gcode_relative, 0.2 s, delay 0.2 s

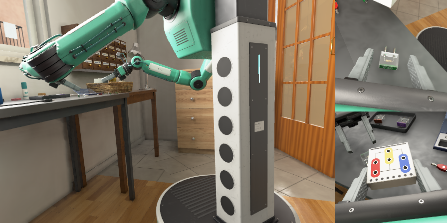R 546 348 844, 23 87 -43, 97 -26 0, 69. L 505 496 807, 7 -84 -54, -100 -8 1, 58. Camera -562 540 806, 88 -46 -15, -47 -88 -5

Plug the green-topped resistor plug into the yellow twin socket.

T1 G91 G1 X0.0 Y0.0 Z0.0 A0.0 B0.0 C0.0 S59.5
T2 G91 G1 X1.3 Y-4.8 Z-12.7 A0.4 B-0.3 C0.0 S50.8
